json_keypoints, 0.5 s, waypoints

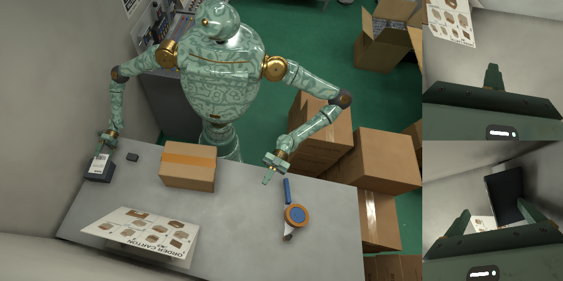R 445 -572 75, 99 -4 -15, -15 1 -99, 104. L 468 288 240, 92 -37 -15, 37 93 0, 0. Base. Camera 803 135 1148, -47 -11 -87, -21 98 -2
{"right": {"points": [326.1, -567.1, 93.3, 454.0, -572.4, 136.3, 435.2, -571.3, 13.7]}, "left": {"points": [358.1, 332.0, 258.3, 471.9, 297.0, 240.4, 464.4, 278.4, 240.4]}, "base": [0.0, 0.0, 0.000]}

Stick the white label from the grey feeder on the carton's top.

{"right": {"points": [360.1, -577.3, 100.0, 487.8, -573.4, 143.8, 469.7, -573.7, 21.1]}, "left": {"points": [359.3, 330.3, 258.5, 473.1, 295.3, 240.4, 465.5, 276.7, 240.4]}, "base": [-0.2, -0.1, 0.001]}
